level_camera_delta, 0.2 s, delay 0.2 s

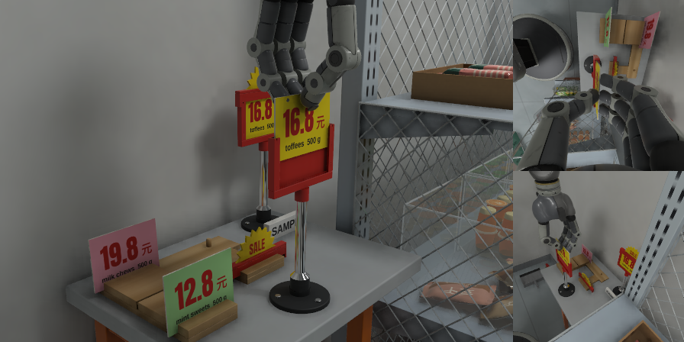R 56 89 654, -7 100 7, -73 -10 68, 0, tips 0 -10 175, 30 9 178, 0 10 177, -30 10 177. Base. Camera 363, 0 28 96, 100 0 0

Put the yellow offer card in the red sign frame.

R500528500500500500500t500520490i500490495m500491496r500490496
